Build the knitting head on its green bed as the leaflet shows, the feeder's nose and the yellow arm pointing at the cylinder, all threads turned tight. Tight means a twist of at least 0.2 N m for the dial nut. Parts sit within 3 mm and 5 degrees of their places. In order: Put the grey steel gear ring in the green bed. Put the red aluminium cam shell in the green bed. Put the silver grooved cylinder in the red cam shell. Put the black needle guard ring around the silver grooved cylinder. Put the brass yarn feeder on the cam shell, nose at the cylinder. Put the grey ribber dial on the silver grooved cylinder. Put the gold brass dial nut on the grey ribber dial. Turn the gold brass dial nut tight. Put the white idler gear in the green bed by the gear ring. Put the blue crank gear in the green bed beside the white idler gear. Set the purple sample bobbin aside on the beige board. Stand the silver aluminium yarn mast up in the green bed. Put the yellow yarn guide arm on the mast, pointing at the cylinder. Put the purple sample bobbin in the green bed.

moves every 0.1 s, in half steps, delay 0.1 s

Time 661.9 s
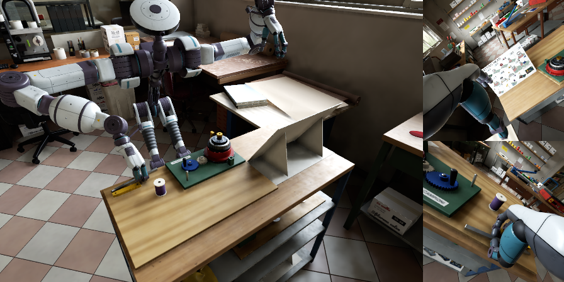C533 R421683448502600497556496417000t525544632i534568634m509554586e295596488 L575579577500600499451500587119t521514652i530370654m506370654e571594690

Rm500500496
hold
Rt504515493m500500497
hold
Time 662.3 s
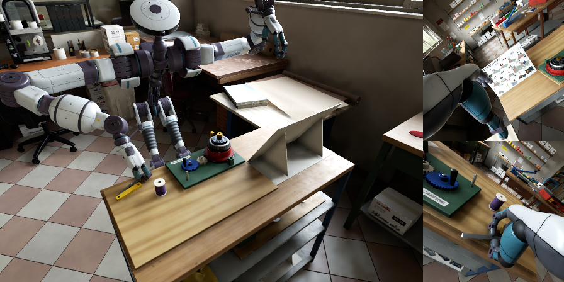C533 R421683448502600497556496417000t524545633i537567634m509554581e295596488 L575579577500600499451500587119t521514652i530370654m506370654e571594690

Rt505515492m500501498
R500498500
R500484500i494487492m500502498
R502468501
R517462510
